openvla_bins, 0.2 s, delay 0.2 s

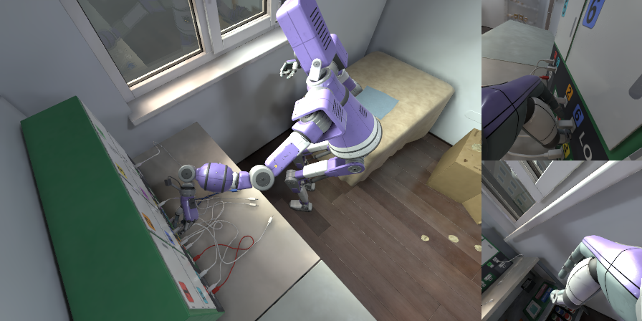R 260 -491 1341, -45 89 -11, -86 -40 33, 13, tips 15 27 124, 15 66 125, 6 44 74, -10 41 66. L -248 267 903, -53 79 32, -66 -62 42, 12, tips 13 -28 124, 15 -66 126, 7 -46 66, -10 -42 59. Base. Camera 1006, -7 -54 -84

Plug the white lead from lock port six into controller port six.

128 128 128 128 128 128 32 128 128 128 128 128 128 128 128 128 128 128 128 133 122 125 128 130 131 34 128 127 128 128 128 128 127 127 128 128 128 128 128 128 128
